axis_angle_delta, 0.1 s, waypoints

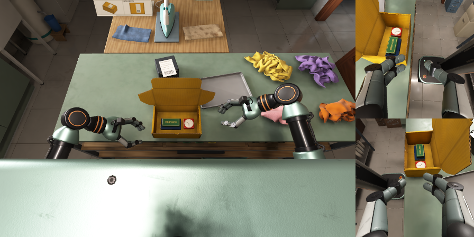R 389 -198 1024, 0 71 -70, 100 -1 0, 35, tips 0 -27 146, 12 25 146, -12 26 146. L 315 153 1006, 1 -71 -71, -100 -2 0, 40, tips 0 29 146, 12 -28 147, -12 -28 147. Base. Head 0 66. Camera 111 -9 1627, 41 1 -91, 0 -100 -1

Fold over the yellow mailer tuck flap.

right position: 0.0 0.7 0.0; rotation: -0.98 -0.05 0.18 1.1; gripper: 3.5; thumb: 0.0 0.0 -0.1; index: 0.0 0.0 0.0; middle: 0.0 0.0 0.0
left position: -0.1 0.6 -0.2; rotation: -0.99 0.09 -0.03 0.3; gripper: 4.0; thumb: 0.0 0.0 -0.1; index: 0.0 -0.1 0.0; middle: 0.0 -0.1 -0.1
base: 0.0 0.1 0.0
head: 0.2 0.0
